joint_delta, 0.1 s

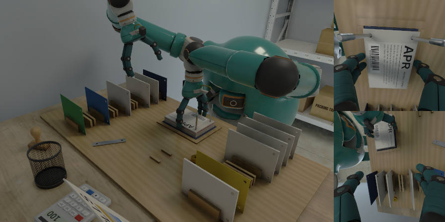R joints 125 83 -60 106 136 -105 70, 388 -198 214, -22 27 -94, 97 -6 -24, 116, tips 0 -67 145, 12 66 146, -12 66 147. L joints 132 41 -77 121 -72 85 109, 328 -20 47, 0 1 -100, 100 1 0, 107, tips 0 64 146, 12 -60 147, -12 -61 147. Torso joints 375. Base. Camera 962 488 512, -62 -62 -48, -71 70 2

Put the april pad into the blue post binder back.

R500500500500500500500501t500499500i500500500m500500501 L500500500500500500500510t500505500i500494500m500494500
